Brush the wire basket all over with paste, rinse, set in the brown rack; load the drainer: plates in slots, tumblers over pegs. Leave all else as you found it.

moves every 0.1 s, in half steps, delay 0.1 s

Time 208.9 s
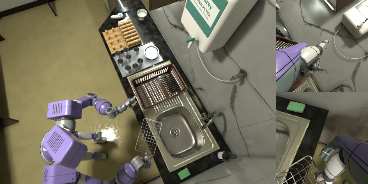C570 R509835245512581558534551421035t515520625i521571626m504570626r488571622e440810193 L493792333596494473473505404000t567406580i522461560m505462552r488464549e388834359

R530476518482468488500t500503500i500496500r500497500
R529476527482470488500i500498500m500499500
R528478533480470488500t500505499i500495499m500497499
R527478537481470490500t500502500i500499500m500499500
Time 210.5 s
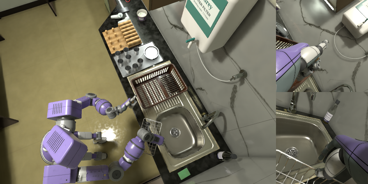C570 R528831278505600503595496468024t515527625i521566626m504566625r488567622e453793227 L493792333596494473474504404000t567406580i522461560m505462552r488464549e388834359

R500552504
R498538500
R500522500
hold
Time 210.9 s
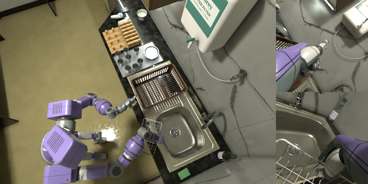C570 R528840279505600502595496470024t515527625i521566626m504566625r488567622e452796228 L493792333596494473473505404000t567406580i522461560m505462552r488464549e388834359

R500502500
hold
hold
R500500498t500503500i500496500m500497500r500497500
R500500496t500505500i500494500m500495500r500495500
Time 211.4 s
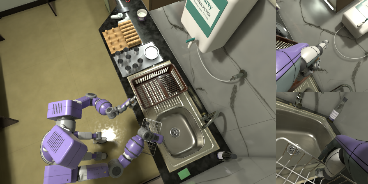C570 R528841279505600502595496470023t515528625i521565626m504566625r488566622e452797228 L493792333596494473473505404000t567406580i522461560m505462552r488464549e388834359

Rt500505500i500494500m500495500r500495500
R502500498t500505500i500493500m500494500r500495500
R502500500500500498500t500505500i500494500m500494500r500495500
Rt500505500i500493500m500494500r500495500
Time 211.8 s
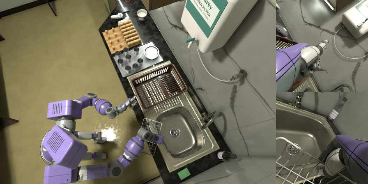C570 R529841279506600502595495470009t515534625i521557626m504558626r488560622e452797228 L493792333596494473473505404000t567406580i522461560m505462552r488464549e388834359

Rt500505500i500493500m500494500r500494500
R500500500500498500500t500505500m500494500r500494500
R500500502500494500500t500505500r500494500
R501498506500488502500t500505499
